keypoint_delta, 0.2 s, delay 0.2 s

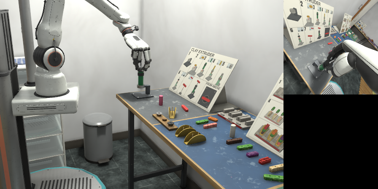R -1 376 1619, 1 100 1, 73 0 -68, 29, tips 21 41 177, 34 92 178, 8 91 177, -14 61 80, -31 59 72. Base. Camera 549, 0 32 95, 100 -1 0

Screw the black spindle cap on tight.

R503500505536500497461500496t505525493i498487496m501491496r500500500l501500500 B500500500
